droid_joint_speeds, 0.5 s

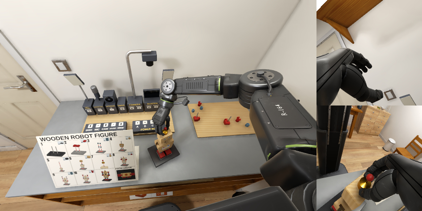R joints 85 34 -108 86 129 -74 -81, 425 -111 1084, -22 -14 -97, -57 82 1, 21, tips 13 23 105, 20 57 105, 6 55 105, -9 34 56, -18 33 50. L joints 142 110 -116 137 48 -39 54, 461 362 1430, 78 -19 -59, -62 -13 -77, 50, tips 13 -8 104, 17 -71 106, 3 -70 105, -11 -71 102, -23 -72 92. Torso joints 932. Base. Head -12 48. Camera 130 -16 1601, 65 -14 -74, -21 -98 0

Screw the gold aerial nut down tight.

[0.00, 0.02, 0.00, 0.01, 0.00, 0.02, 0.02, 0.95, 0.002, 0.014, -0.002, 0.000, -0.005, 0.000, -0.001, -0.003, -0.001, 0.000, -0.001, -0.005, 0.001, 0.000, -0.007, 0.00, 0.00, 0.00, 0.00, 0.00, 0.00, 0.00, 0.38, 0.000, 0.000, 0.000, 0.000, 0.000, 0.000, 0.000, 0.000, 0.000, 0.000, 0.000, 0.000, 0.000, 0.000, 0.000, 0.000, 0.000, 0.000, 0.000, 0.00, 0.00]
